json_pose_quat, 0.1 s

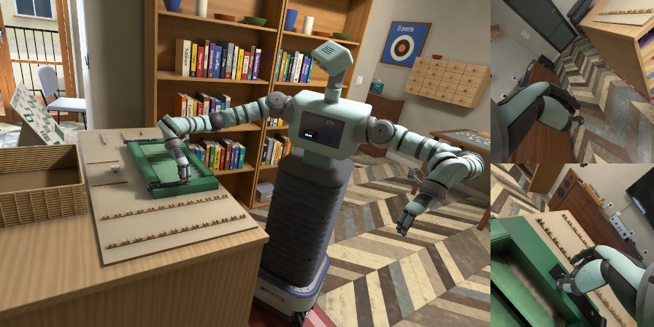R 585 -345 69, 0 0 -100, 38 92 0, 29, tips 19 24 105, 18 76 105, 3 54 105. L 519 400 163, 0 0 -100, -94 34 0, 12, tips 12 -27 104, 20 -51 105, 6 -52 105. Base. Camera 1352 297 600, -82 -41 -40, -50 86 13
{"right": {"position": [0.585, -0.345, 0.069], "rotation": [0.001, -0.195, -0.981, 0.001], "gripper": 0.029, "thumb": [0.019, 0.024, 0.105], "index": [0.018, 0.076, 0.105], "middle": [0.003, 0.054, 0.105]}, "left": {"position": [0.519, 0.400, 0.163], "rotation": [0.000, -0.573, 0.819, -0.001], "gripper": 0.012, "thumb": [0.012, -0.027, 0.104], "index": [0.020, -0.051, 0.105], "middle": [0.006, -0.052, 0.105]}, "base": [0.000, 0.000, 0.000]}

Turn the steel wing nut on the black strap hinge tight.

{"right": {"gripper": 0.026, "thumb": [0.019, 0.027, 0.105], "middle": [0.003, 0.051, 0.105]}, "left": {"position": [0.519, 0.401, 0.163], "rotation": [-0.001, -0.573, 0.820, -0.001], "thumb": [0.013, -0.027, 0.104]}}
